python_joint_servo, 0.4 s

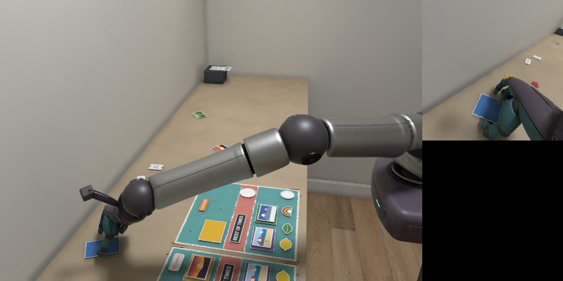R joints -34 81 -30 33 -12 47 114, 809 248 807, 40 25 -88, 45 -89 -5, 44, tips 15 6 119, 15 86 120, 6 44 74, -10 40 66, -21 39 59. Torso joints 635. Base. Camera 365 884 1439, 21 -87 -45, -97 -23 -2
arm.servo_j([-0.595, 1.407, -0.519, 0.584, -0.206, 0.818, 1.996])
arm.gripper.move(0.044)
arm.move_thumb(0.015, 0.006, 0.119)
arm.move_index(0.015, 0.086, 0.120)
arm.move_middle(0.006, 0.044, 0.074)
arm.move_ring(-0.010, 0.040, 0.066)
arm.move_little(-0.021, 0.039, 0.059)
torso.move(0.635)
base.move(0.000, 0.000, 0.000)

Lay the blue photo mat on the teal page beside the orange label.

arm.servo_j([-0.588, 1.442, -0.521, 0.559, -0.206, 0.811, 2.009])
arm.gripper.move(0.041)
arm.move_thumb(0.015, 0.009, 0.116)
arm.move_index(0.015, 0.083, 0.115)
